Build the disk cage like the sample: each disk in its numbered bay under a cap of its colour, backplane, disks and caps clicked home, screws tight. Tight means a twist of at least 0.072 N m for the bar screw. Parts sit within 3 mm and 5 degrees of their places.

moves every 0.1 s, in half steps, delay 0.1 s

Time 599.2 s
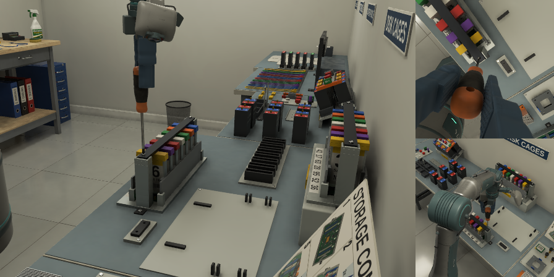C520 R470550461497600500530501405031e384448456

R503488508498426499500
R502492510501404498500
R500496513501396498500
R499496515501396498500
R494496515500394500500
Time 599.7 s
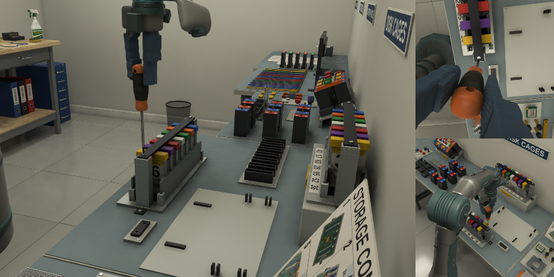C520 R471549464498600498583500445031e384448457

R491498513500394500500
R489498512502394501500
R487496511502394501500
R486496509501394498500
R483496507501394498500
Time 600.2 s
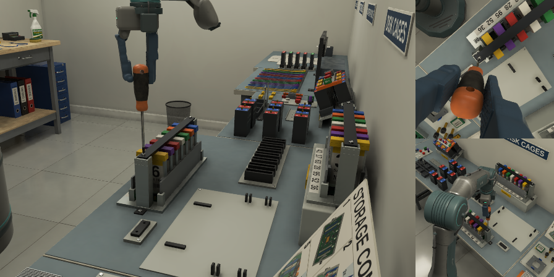C520 R470549468500600497591501541031e382447459

R480496503500394500500
R482496500499394502500
R481498497499394502500
R481498492502394501500
R483496489500394500500
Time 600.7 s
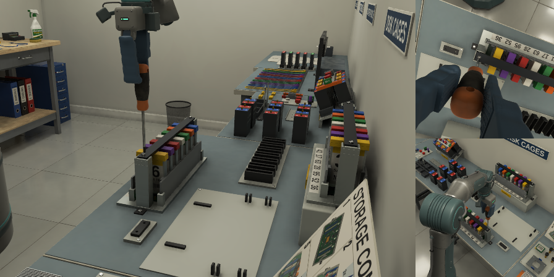C520 R466549469502600499514501599031e377446458

R486496488500394500500
R489498487499394502500
R490498484497394501500
R493498483498392499500
R495496484500392500500
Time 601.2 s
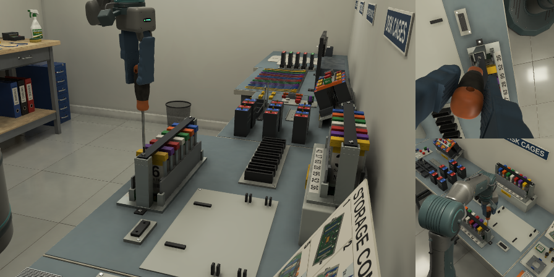C520 R463549465502600502424500565031e375445457

R499496484500394500500
R503498486498398499500
R504498488498416499500
R504496493498440499500
R502496496498468499500
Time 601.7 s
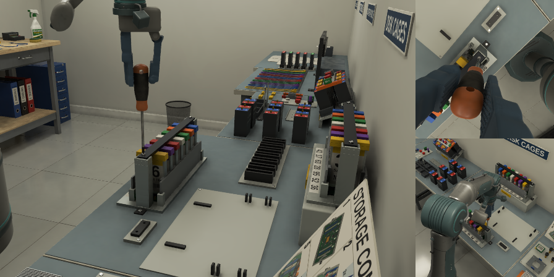C520 R464549462499600503403500477031e377445456

hold
R496496500501498498500
hold
hold
R495504502500522500500
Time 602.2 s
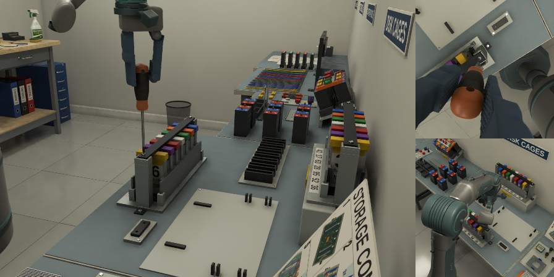C520 R464549461500600502407501462031e377446456

R491510504500548500500
R489508508500574500500
R490502511502594501500
R493502514503606499500
R496502516503608499500
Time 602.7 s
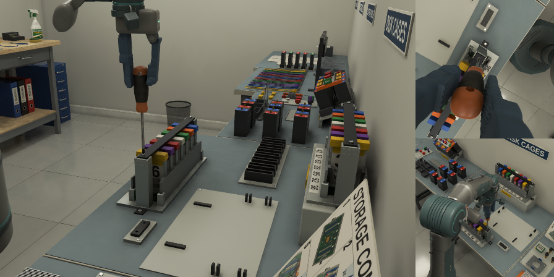C520 R463550463501600502401501514031e376445456

R499502515503606499500
R504502513503606499500
R507502513503608499500
R508502511501608498500
R510502507501606498500
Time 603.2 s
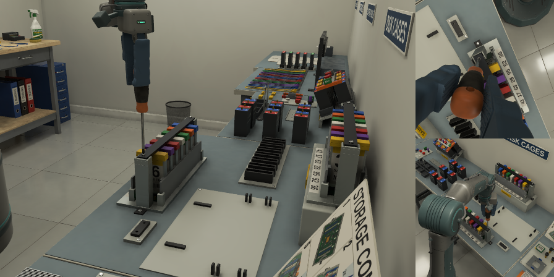C520 R464550467502600500460501591031e376445457

R511502506501606498500
R512502502501608498500
R513502500499608497500
R513502496499606497500
R511502492499606497500
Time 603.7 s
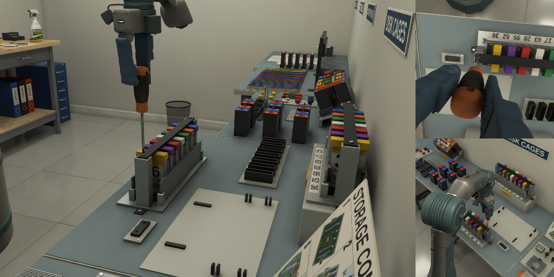C520 R468551469501600498556501583031e380447459

R510502489499608497500
R509502487498608499500
R506502485498606499500
R502502483498606499500
R499502481498608499500
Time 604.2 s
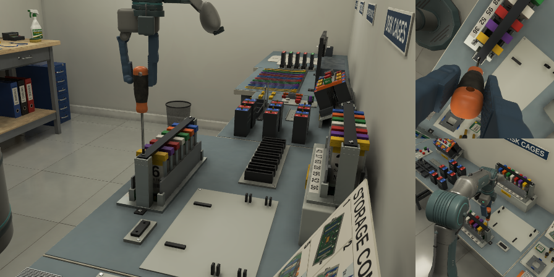C520 R471551466498600498600501497031e384448458

R496502482498608499500
R493502483497606501500
R492502485497604501500
R490502488497586501500
R490502493498558499500
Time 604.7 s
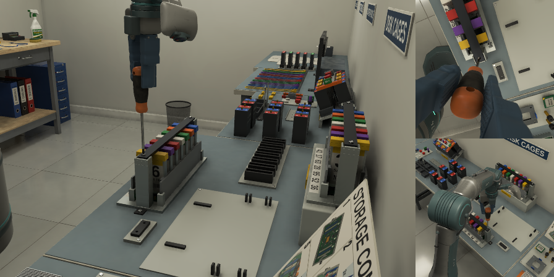C520 R471551462497600500551501414031e384448457

R495496497498510499500
R499490502499464502500
R503488508499426502500
R502492513498404499500
R502496514499396497500
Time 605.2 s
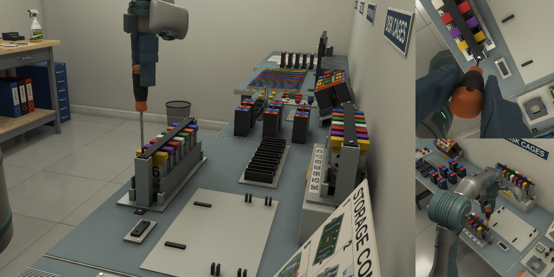C520 R471550462496600499555501417031e384448457

R497496514501394498500
R494496515503394499500
R493498514503396499500
R489498512500396500500
R485496510500394500500
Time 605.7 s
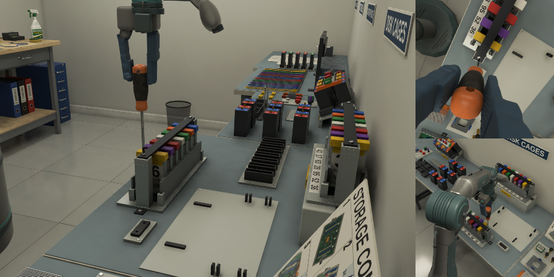C520 R471550466499600497600501501031e383448458

R484496510500392500500
R483496507502394501500
R483496502502394501500
R482498500500394500500
R480498494500394500500
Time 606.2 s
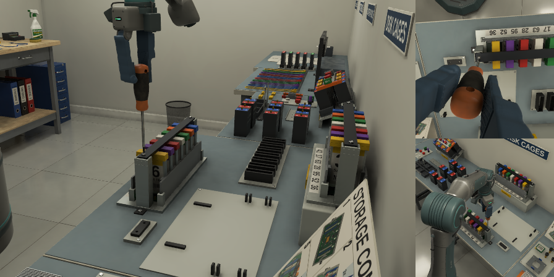C520 R467549469502600498552501585031e379446458

R481496492500394500500
R485496490500394500500
R485496490500394500500
R489498487499392502500
R490498484497392501500
